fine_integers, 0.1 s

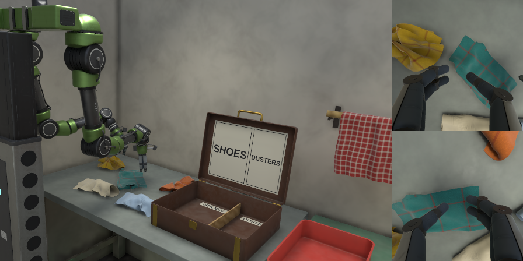R 535 -108 875, 5 -5 -100, -67 -74 0, 33, tips 0 -26 146, 12 24 147, -12 24 147. L 554 93 920, 26 -1 -97, 1 -100 2, 31, tips 0 25 145, 12 -24 146, -12 -23 146. Base. Camera -783 -1378 1532, 80 56 -23, 58 -81 5
53485,-10787,87503,29049,-11261,983,3304,0,-2576,14584,1152,2439,14662,-1151,2437,14652,55421,9313,92041,31019,208,4034,3148,0,2502,14530,1151,-2378,14643,-1152,-2334,14616,0,0,0

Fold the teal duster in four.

52800,-11279,86430,29175,-11166,824,3266,0,-2584,14580,1151,2452,14656,-1151,2450,14646,57034,9313,91058,31193,2934,3491,3167,0,2510,14526,1151,-2316,14642,-1151,-2423,14589,-6,-1,0
